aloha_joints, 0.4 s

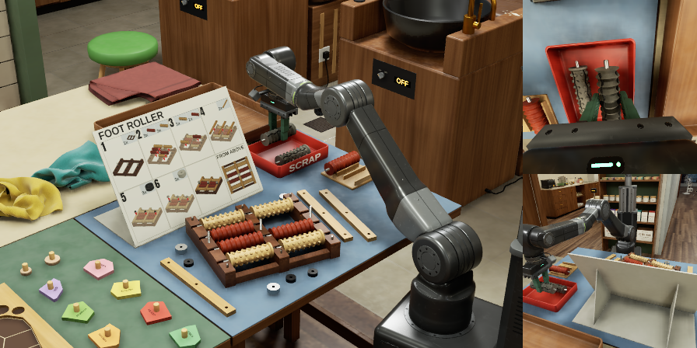R joints 19 63 22 0 94 -96, 726 -295 73, 0 0 -100, 98 -22 0, 37. Torso joints 299. Base. Camera -529 1541 1168, 51 -71 -48, -81 -58 -1
[0.329, 1.099, 0.391, 0.004, 1.649, -1.675, 0.33, 0.299, 0.000, 0.000, 0.000]

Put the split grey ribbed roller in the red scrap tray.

[0.330, 1.116, 0.478, 0.004, 1.546, -1.668, 0.24, 0.299, 0.000, 0.000, 0.000]
